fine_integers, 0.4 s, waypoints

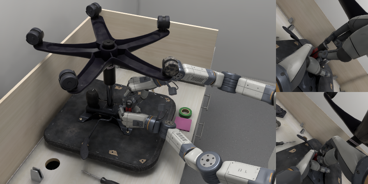R 644 -87 227, 34 15 -93, 85 37 37, 11, tips 15 29 124, 16 65 126, 7 45 63, -10 43 56, -22 42 51. L 691 -132 177, 70 -72 0, -72 -70 0, 19, tips 15 0 126, 19 -34 74, 5 -35 72, -9 -32 71, -19 -32 66. Camera 344 779 1033, 23 -74 -63, -95 -32 3
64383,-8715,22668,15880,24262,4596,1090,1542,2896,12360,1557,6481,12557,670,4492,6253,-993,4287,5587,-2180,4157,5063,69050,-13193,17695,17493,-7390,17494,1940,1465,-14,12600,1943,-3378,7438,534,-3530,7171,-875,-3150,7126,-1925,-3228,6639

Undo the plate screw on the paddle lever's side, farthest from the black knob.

64585,-8697,22602,15868,24264,4596,0,1630,4318,11966,1804,4739,12013,667,4494,6245,-1006,4313,5575,-2143,4158,5057,69078,-13206,17662,17500,-7384,17493,1905,1447,-32,12617,1975,-3383,7360,533,-3522,7169,-886,-3129,7115,-1831,-3254,6652
